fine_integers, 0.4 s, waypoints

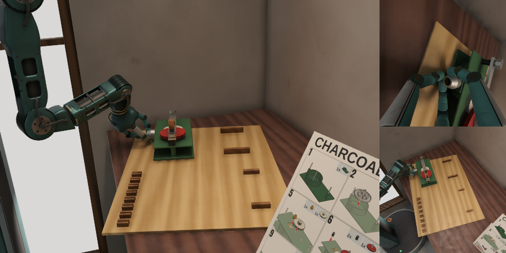R 377 188 29, 57 29 -77, 80 -38 45, 13, tips 0 -5 151, 17 10 153, -18 10 153. Base. Camera 241 -1107 562, 21 91 -37, 97 -25 -5
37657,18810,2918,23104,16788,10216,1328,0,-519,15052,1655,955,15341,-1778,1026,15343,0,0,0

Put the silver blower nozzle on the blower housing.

38035,18699,3409,22131,16956,7903,0,0,-439,15071,1055,555,15041,-1091,623,15001,-1,-1,1
